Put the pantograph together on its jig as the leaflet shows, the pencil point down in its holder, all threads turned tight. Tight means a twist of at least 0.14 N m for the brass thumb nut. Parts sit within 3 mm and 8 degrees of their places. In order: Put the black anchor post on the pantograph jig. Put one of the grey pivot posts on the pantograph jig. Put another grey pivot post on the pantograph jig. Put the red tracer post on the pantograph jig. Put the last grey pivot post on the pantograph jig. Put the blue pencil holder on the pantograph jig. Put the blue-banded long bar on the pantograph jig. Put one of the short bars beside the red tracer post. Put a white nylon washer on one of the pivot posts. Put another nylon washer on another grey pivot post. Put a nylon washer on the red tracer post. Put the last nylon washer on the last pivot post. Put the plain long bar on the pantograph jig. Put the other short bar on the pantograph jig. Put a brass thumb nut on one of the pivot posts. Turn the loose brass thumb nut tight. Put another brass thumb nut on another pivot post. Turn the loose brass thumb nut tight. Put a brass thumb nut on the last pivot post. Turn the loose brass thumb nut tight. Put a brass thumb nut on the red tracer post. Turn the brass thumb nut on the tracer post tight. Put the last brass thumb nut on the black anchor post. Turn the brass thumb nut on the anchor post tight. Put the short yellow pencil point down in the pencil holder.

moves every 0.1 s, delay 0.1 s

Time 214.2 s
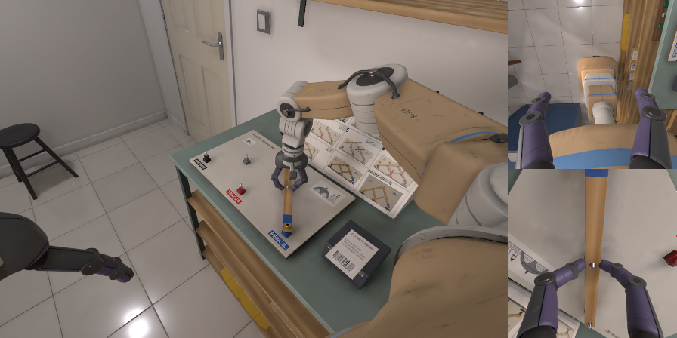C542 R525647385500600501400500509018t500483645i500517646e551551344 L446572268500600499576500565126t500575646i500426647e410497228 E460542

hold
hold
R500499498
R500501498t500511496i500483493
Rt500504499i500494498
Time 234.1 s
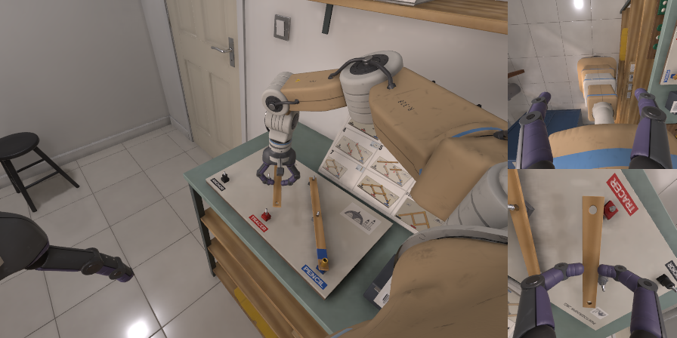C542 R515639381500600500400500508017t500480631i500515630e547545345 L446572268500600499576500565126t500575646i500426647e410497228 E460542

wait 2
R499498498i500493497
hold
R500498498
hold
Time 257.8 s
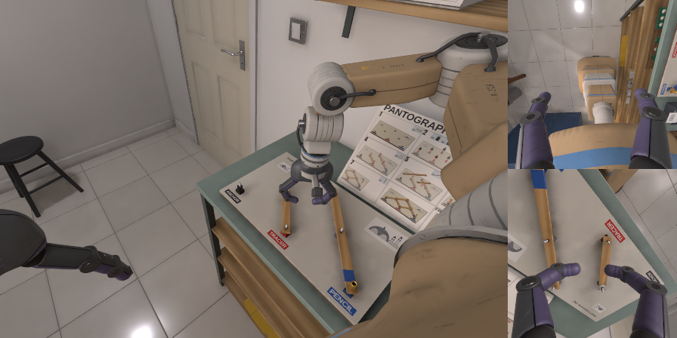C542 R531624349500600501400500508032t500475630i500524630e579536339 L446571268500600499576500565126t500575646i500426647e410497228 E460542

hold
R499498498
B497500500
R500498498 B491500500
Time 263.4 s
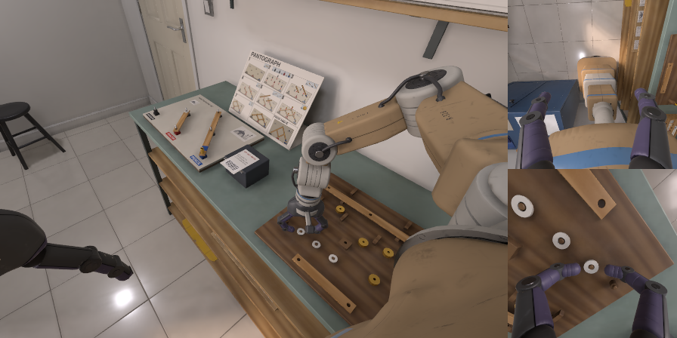C542 R531655349500600501400500508032t500475630i500524630e572549341 L446571268500600499576500565126t500575646i500426647e411497228 E460542

Rt500507500i500495500
hold
Ri500495500
Ri500495500
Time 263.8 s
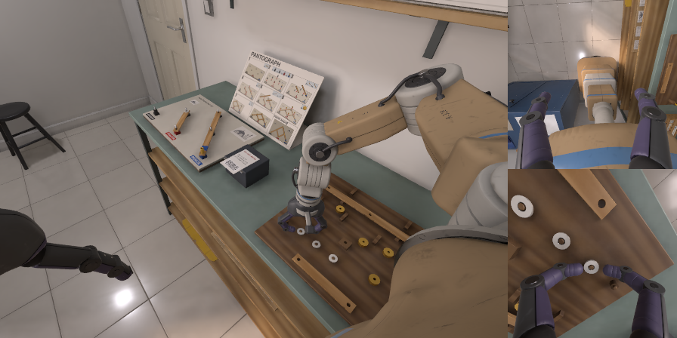C542 R531654349500600501400500508022t500481630i500520630e572549341 L446571268500600499576500565126t500575646i500426647e411496228 E460542

Rt500501500i500495500
Rt500502500i500495500
Rt500503500i500495500
Rt500499500i500499500
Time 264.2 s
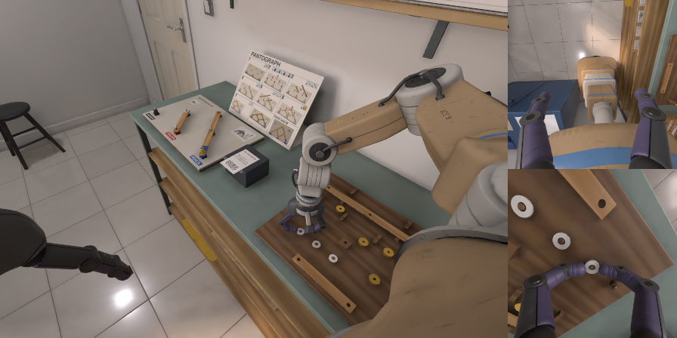C542 R531654349500600501400500508016t500483630i500516631e572549341 L446571268500600499576500565126t500575646i500426647e411496228 E460542

Rt500501498i500497498
Rt500502498i500495497
Rt500503498
Rt500504499i500495498
hold
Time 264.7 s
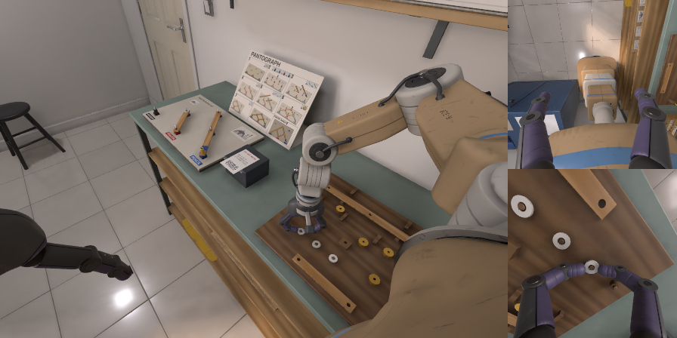C542 R531654349500600501400500508016t500482630i500515630e572549341 L446571268500600499576500565126t500575646i500426647e411496228 E460542

Rt500504498
hold
R500497499
R500491499
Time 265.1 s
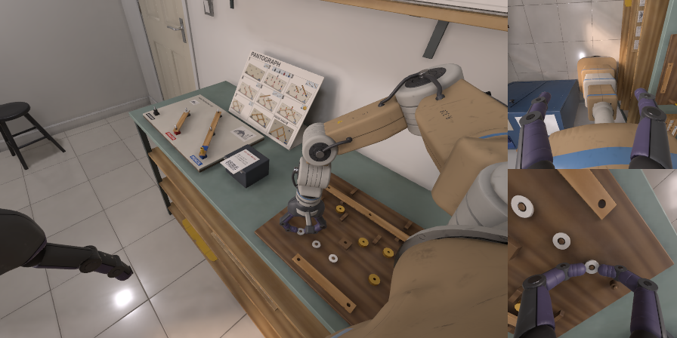C542 R531654349500600501400500508015t500483630i500515631e572549341 L446571268500600499576500565126t500575646i500426647e411496228 E460542

R500481499
R500466498
R500455499
R503445503500500500500
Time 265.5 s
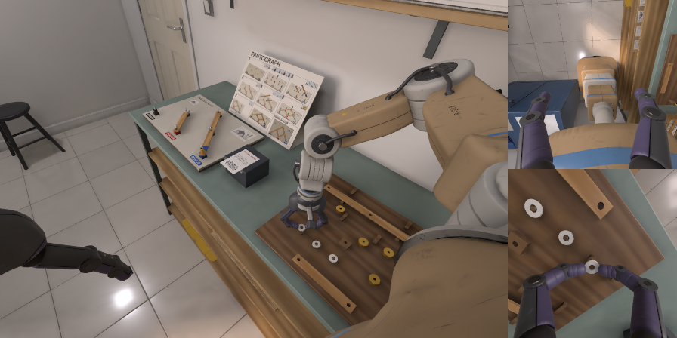C542 R531645349500600501400500508015t500483630i500515631e576543340 L446571268500600499576500565126t500575646i500426647e410496228 E460542

R508443510
R517456525
R527473541e510490495
R533488550e504493498
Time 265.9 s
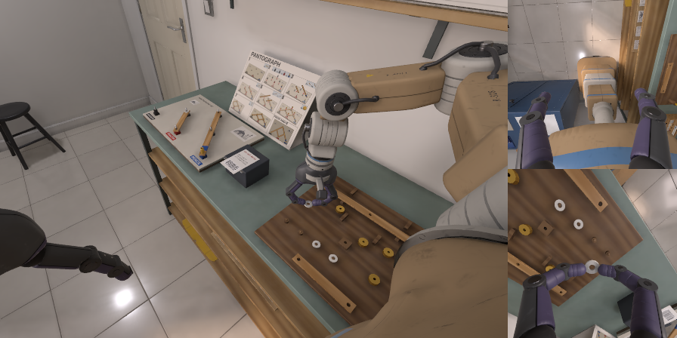C542 R536625357499600501400499508015t500483630i500515631e583537338 L446571268500600499576500565126t500575646i500426647e411496228 E460542

R534495552t500503499i500494497
R533498550501501499500
R531497546
R524497536502500499500
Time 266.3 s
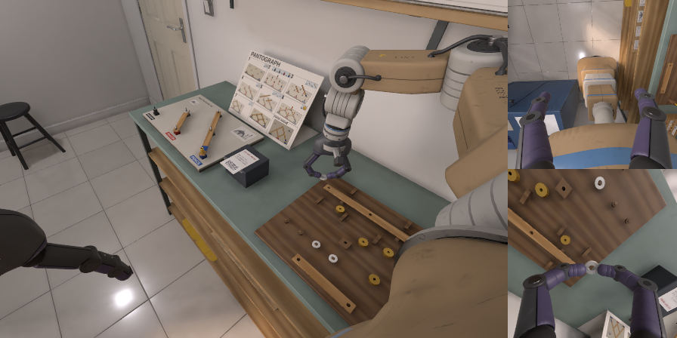C542 R550624378499600500400499509014t500483630i500514631e580536338 L446571268500600499576500565126t500575646i500426647e410496228 E460542

R517498526
R509498512
hold
hold
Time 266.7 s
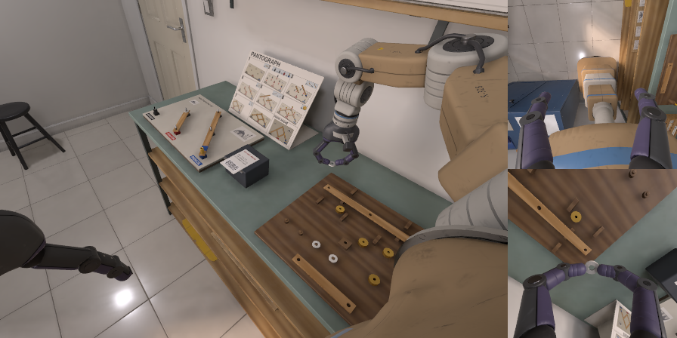C542 R556624388499600501400499508014t500483630i500514630e576537340 L446571268500600499576500565126t500575646i500426647e410497227 E460542

hold
hold
B501500500
B504500500
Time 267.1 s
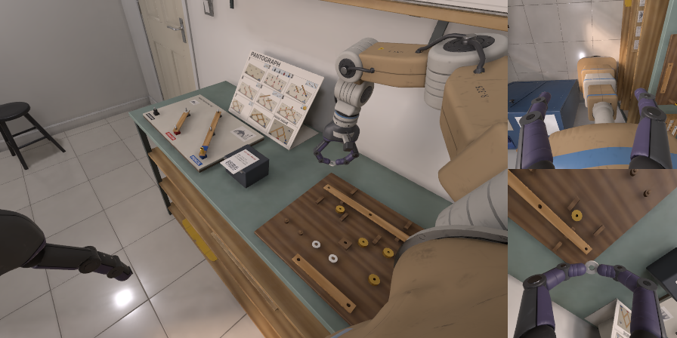C542 R556624388500600501400499508014t500483630i500514630e576537340 L446571268500600499576500565126t500575646i500426647e410497228 E460542

B508500500
R499499499 B511500500
B514500500
B518500500
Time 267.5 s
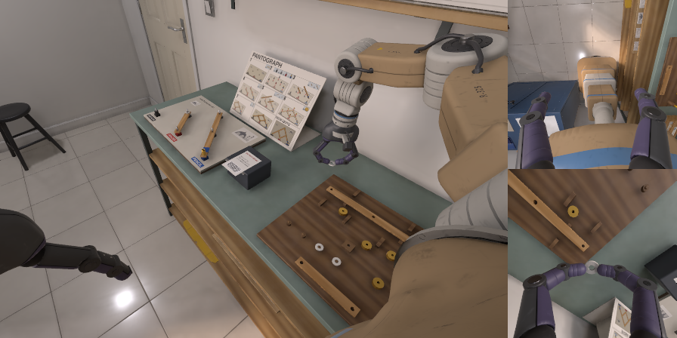C542 R556624388500600501400500508014t500483630i500514630e576537340 L446571268500600499576500565126t500575646i500426647e410497228 E460542

B521500500
B524500500
B527500500
B530500500
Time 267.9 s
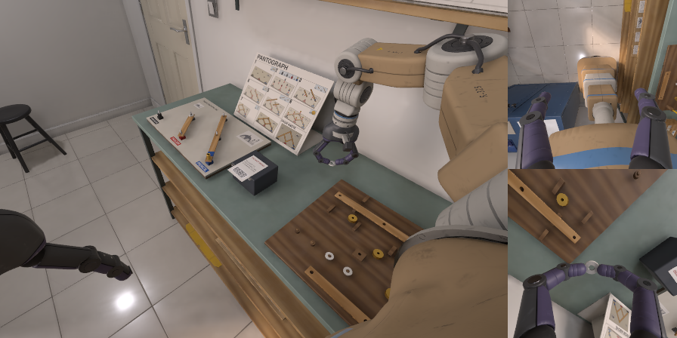C542 R556624388500600501400500508014t500483630i500514630e576537340 L446571268500600499576500565126t500575646i500426647e410497228 E460542

B533500500
B535500500
B538500500
B540500501
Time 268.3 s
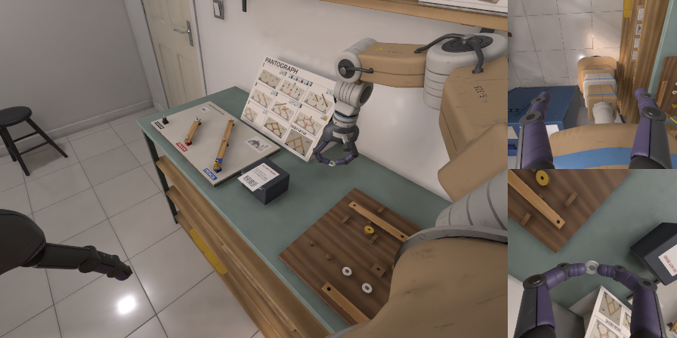C542 R556624388500600501400500508014t500483630i500514630e576537340 L446571268500600499576500565126t500575646i500426647e410497228 E460542

B541500501
B544500500
B545500500
B546500500
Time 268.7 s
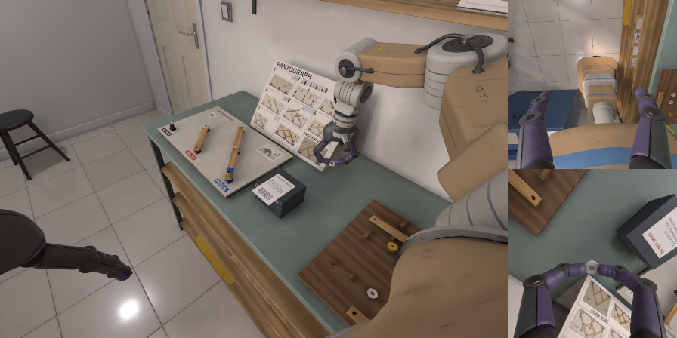C542 R556624388500600501400500508014t500483630i500514630e576537340 L446571268500600499576500565126t500575646i500426647e410497228 E460542

B548500500
B549500500
B550500500
B549500500
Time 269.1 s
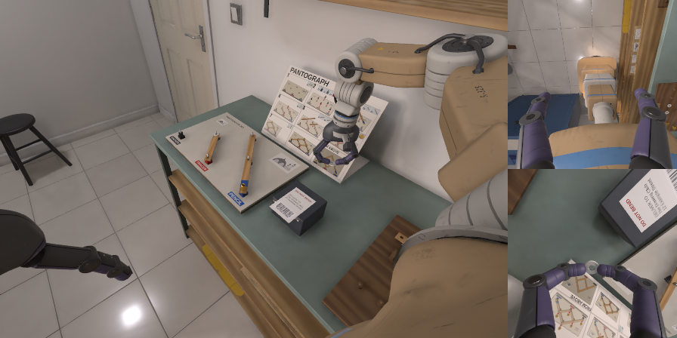C542 R556624388500600501400500508014t500483630i500514630e576537340 L446571268500600499576500565126t500575646i500426647e410497227 E460542

B551500500
B551501501
B551501501
B550500500
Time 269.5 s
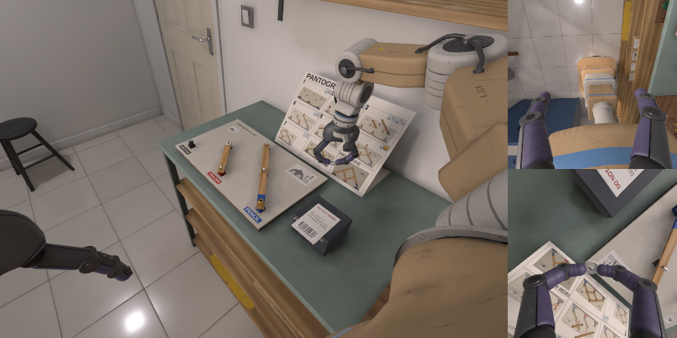C542 R556624388500600501400500508014t500483630i500514630e576537340 L446571268500600499576500565126t500575646i500426647e410497227 E460542

B550500500
B548500500
B547500500
B546500500
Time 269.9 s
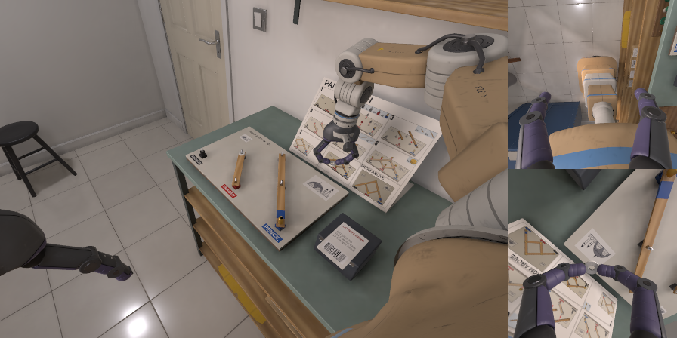C542 R556624388500600501400500508014t500483630i500514630e577537340 L446571268500600499576500565126t500575646i500426647e410496227 E460542

B545500500
B544500500
B541500500
B540500500
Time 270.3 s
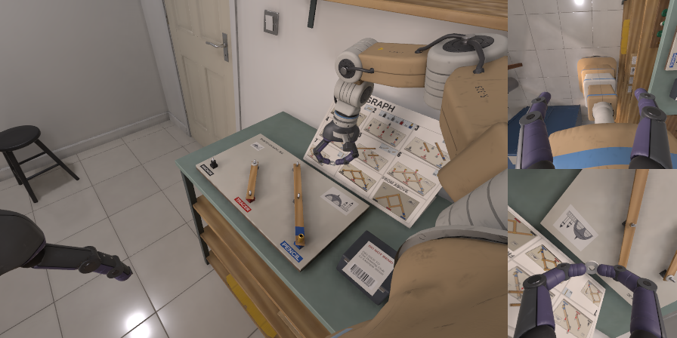C542 R556624388500600501400500508014t500483630i500514630e577537340 L446571268500600499576500565126t500575646i500426647e410496227 E460542

B536500501
B534500501
B532500500
B529500500
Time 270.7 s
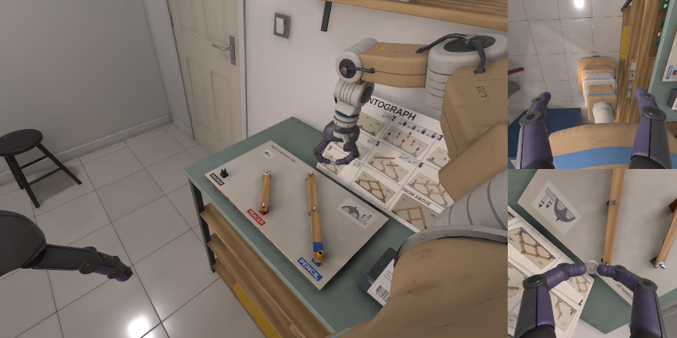C542 R556624388500600501400500508014t500483630i500514630e577537340 L446571268500600499576500565126t500575646i500426647e410496227 E460542

B527500500
B523500500
B519500500
B517500500
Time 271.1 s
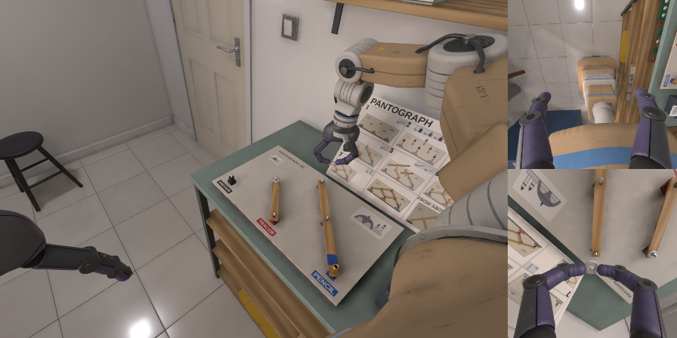C542 R556624387500600501400500508014t500483630i500514630e577537339 L446571268500600499576500565126t500575646i500426647e411496227 E460542

B514500500
B511500500
B507500500
hold
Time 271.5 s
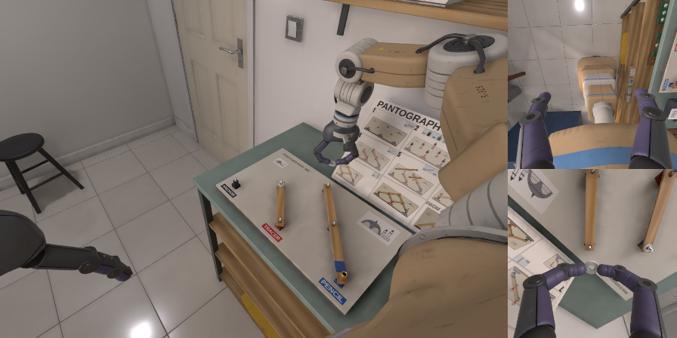C542 R556624388500600501400500508014t500483630i500514630e577537340 L446571268500600499576500565126t500575646i500426647e411496227 E460542

hold
R500499497
R501506497
R501515498
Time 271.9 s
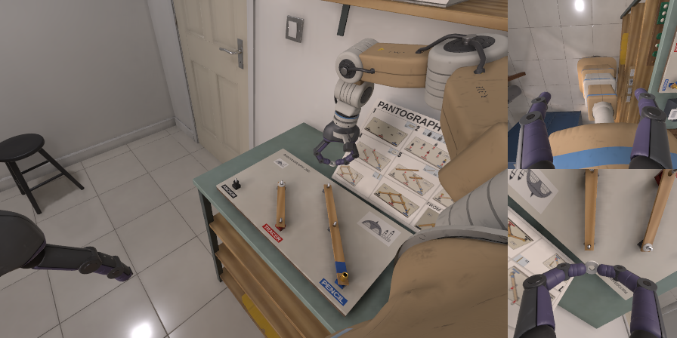C542 R556625388500600501400499508014t500483630i500514630e576537340 L446571268500600499576500565126t500575646i500426647e410496228 E460542

R503525497500500499500
R504531496
R504528495
R503519496
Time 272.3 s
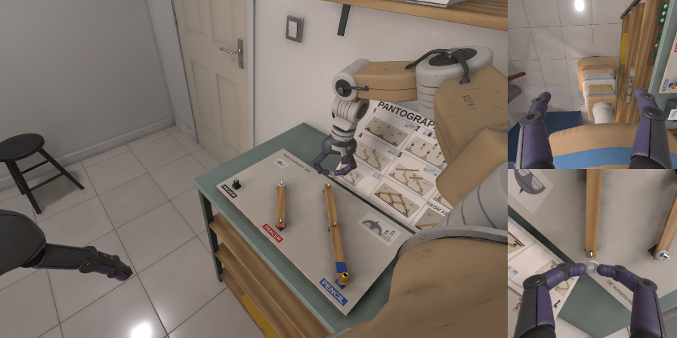C542 R558637387501600501400501508014t500483630i500514630e575543340 L446571268500600499576500565126t500575646i500426647e410497227 E460542

R501508497
R500501498
hold
hold
R500505499
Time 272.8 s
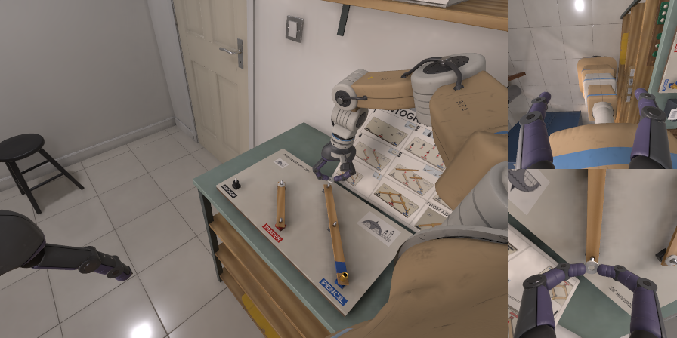C542 R558640387501600501400500508014t500483630i500514630e575544341 L446571268500600499576500565126t500575646i500426647e410497228 E460542

R500511499
R499512499500500499500
R500509499
R500508498
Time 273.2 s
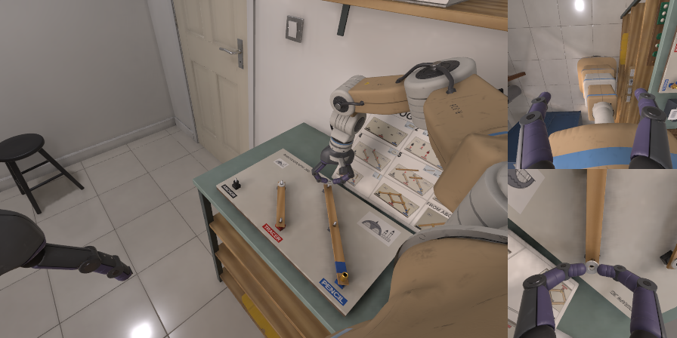C542 R558644387501600501400501508014t500483630i500514630e572547341 L446571268500600499576500565126t500575646i500426647e410497228 E460542

R500507498
R500504497
R500500498
hold
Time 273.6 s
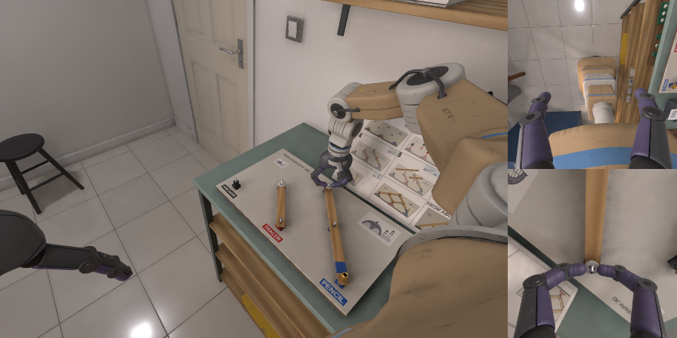C542 R558647387501600501400501508014t500483630i500514630e572548341 L446571268500600499576500565126t500575646i500426647e410497228 E460542

hold
R500499498
R500500498i500496498
Rt500501499i500499499
Rt500499500i500501500
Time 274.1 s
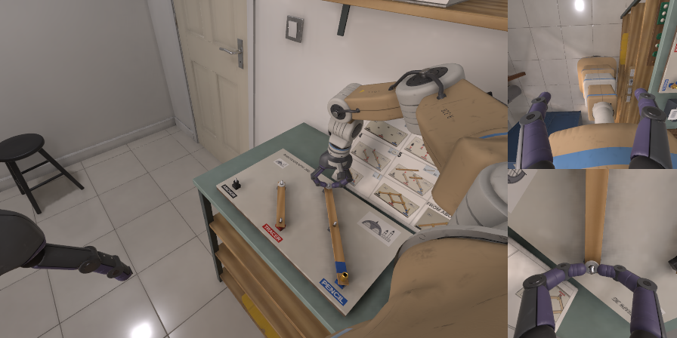C542 R558648387501600501400501508014t500483630i500514630e572549341 L446571268500600499576500565126t500575646i500426647e410497228 E460542

Rt500496500i500503500
Rt500494500i500506500
Rt500493500i500509500
hold
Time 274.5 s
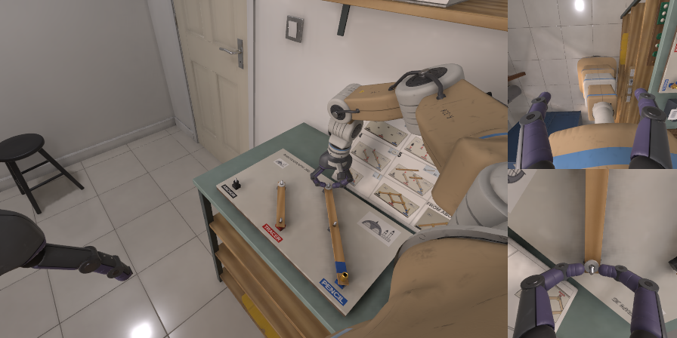C542 R558648387501600501400501508023t500479630i500518630e572548341 L446571268500600499576500565126t500575646i500426647e410497228 E460542

Rt500498500
hold
hold
R500497498
R500488498
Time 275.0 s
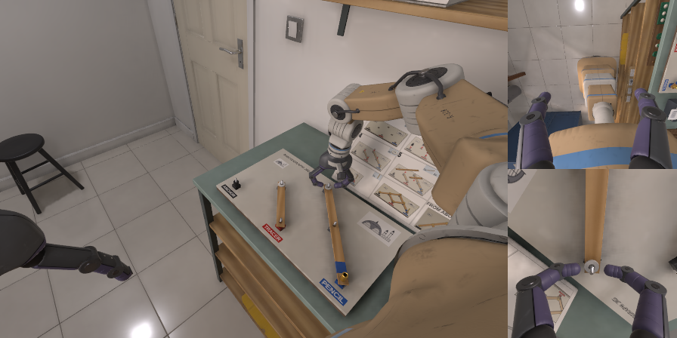C542 R558648387501600501400501508032t500475630i500524630e572548341 L446571268500600499576500565126t500575646i500426647e410497228 E460542

R500476498
R499460497
R496449493
R486452479
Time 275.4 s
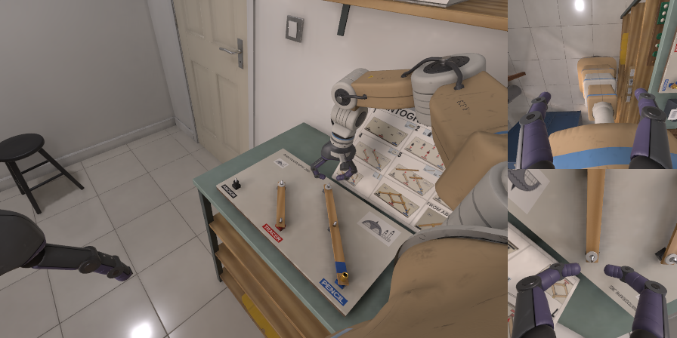C542 R557633386501600502400501508032t500475630i500524630e577541340 L446571268500600499576500565126t500575646i500426647e410497227 E460542

R474463462499500500500e516484492
R465479450e511490494
R460491444e503495498
R460499444e496495502
